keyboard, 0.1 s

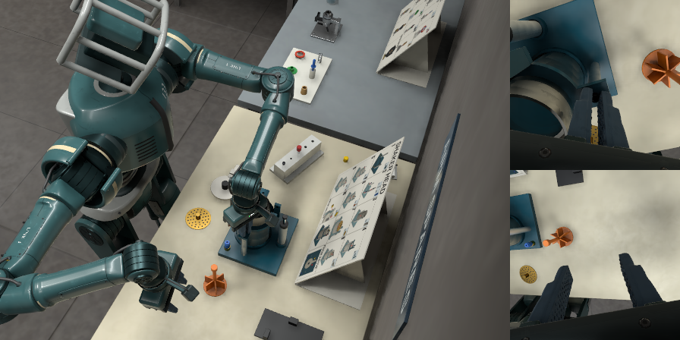R -133 1125 517, 22 96 15, -25 20 -95, 53. L 15 1291 782, 0 100 0, -78 0 -63, 8. Base. Camera 2294, 3 79 61, 100 -3 0

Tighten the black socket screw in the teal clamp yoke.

L> f1 e1 x8
